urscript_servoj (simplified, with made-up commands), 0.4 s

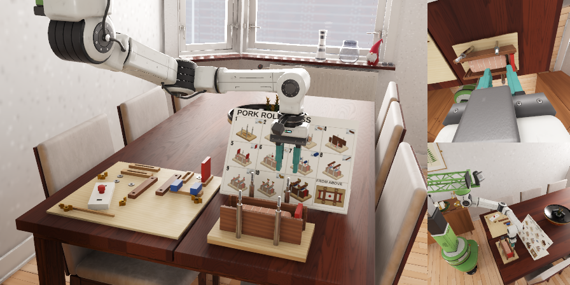R joints -8 66 82 86 -65 -95 -91, 731 -316 214, 1 0 -100, 28 -96 0, 34. Torso joints 520. Base. Camera -344 -820 694, 77 54 -33, 58 -82 2
servoj([-0.1407, 1.1515, 1.4385, 1.4957, -1.1360, -1.6554, -1.5903])
rq_move(163)
set_torso([0.520])
set_base([0.000, 0.000, 0.0000])

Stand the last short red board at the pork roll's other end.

servoj([-0.3796, 1.1590, 1.4920, 1.5634, -1.1541, -1.6380, -1.4362])
set_torso([0.519])
set_base([0.000, 0.000, -0.0002])
